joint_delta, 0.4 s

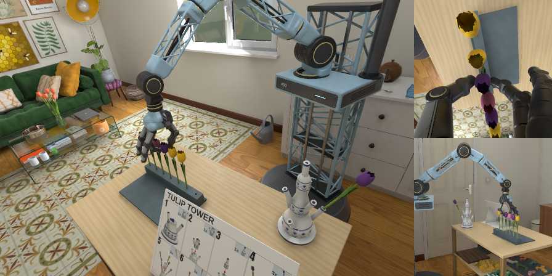R joints 20 48 17 88 -16 45 0, 813 -105 236, 3 1 -100, 100 6 4, 29, tips 0 -27 175, 30 102 173, 0 25 177, -30 102 172. Torso joints 571. Base. Camera 998 709 776, -37 -76 -54, -86 50 -11

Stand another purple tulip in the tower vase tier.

R501471503492511538500485t500514495i500493503m500478492r500494504
